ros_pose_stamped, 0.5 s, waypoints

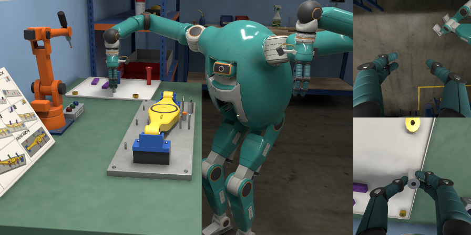R 444 -436 871, -1 0 -100, 55 84 -1, 12, tips 0 -15 144, 12 14 146, -12 15 146. L 296 463 1034, 0 -1 -100, -76 -65 1, 59, tips 0 39 145, 12 -38 147, -12 -38 147. Base. Camera 1323 1058 1330, -62 -71 -34, -76 65 3
right_pose: {position: {x: 0.4444, y: -0.4357, z: 0.8709}, orientation: {x: -0.286, y: -0.958, z: 0.003, w: 0.006}}
right_gripper: {position: 0.0124}
right_thumb: {thumb_x: 0.0000, thumb_y: -0.0150, thumb_z: 0.1442}
right_index: {index_x: 0.0115, index_y: 0.0142, index_z: 0.1459}
right_middle: {middle_x: -0.0115, middle_y: 0.0148, middle_z: 0.1460}
left_pose: {position: {x: 0.2965, y: 0.4634, z: 1.0338}, orientation: {x: 0.909, y: -0.416, z: 0.002, w: 0.006}}
left_gripper: {position: 0.0594}
left_thumb: {thumb_x: 0.0000, thumb_y: 0.0388, thumb_z: 0.1455}
left_index: {index_x: 0.0115, index_y: -0.0379, index_z: 0.1469}
left_middle: {middle_x: -0.0115, middle_y: -0.0376, middle_z: 0.1466}
base: {forward: 0.0000, left: 0.0000, turn_left: 0.000}

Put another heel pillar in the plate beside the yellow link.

right_pose: {position: {x: 0.4481, y: -0.3247, z: 0.9304}, orientation: {x: -0.279, y: -0.960, z: 0.003, w: 0.005}}
right_gripper: {position: 0.0000}
right_thumb: {thumb_x: 0.0000, thumb_y: 0.0005, thumb_z: 0.1371}
right_index: {index_x: 0.0115, index_y: 0.0020, index_z: 0.1415}
right_middle: {middle_x: -0.0115, middle_y: 0.0012, middle_z: 0.1408}
left_pose: {position: {x: 0.2963, y: 0.4639, z: 1.0338}, orientation: {x: 0.909, y: -0.416, z: 0.002, w: 0.006}}
left_gripper: {position: 0.0605}
left_thumb: {thumb_x: 0.0000, thumb_y: 0.0397, thumb_z: 0.1454}
left_index: {index_x: 0.0115, index_y: -0.0386, index_z: 0.1469}
